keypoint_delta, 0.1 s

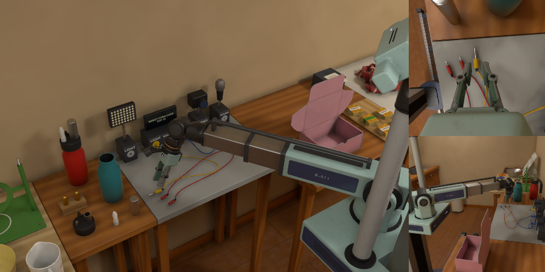R -167 1187 1264, -35 91 -20, -51 -1 86, 23. Base. Camera 1248, 0 61 79, 100 0 0

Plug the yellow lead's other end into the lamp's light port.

R500500499501499498500499498 B500500500
